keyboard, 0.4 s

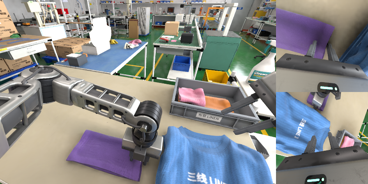R 234 232 216, -49 82 28, -29 -46 84, 40. L 2 430 227, -10 99 3, 97 11 -24, 36. Base. Head 20 34. Camera 446, 0 57 82, 100 0 0

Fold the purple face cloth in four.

L> a7 w1 x14
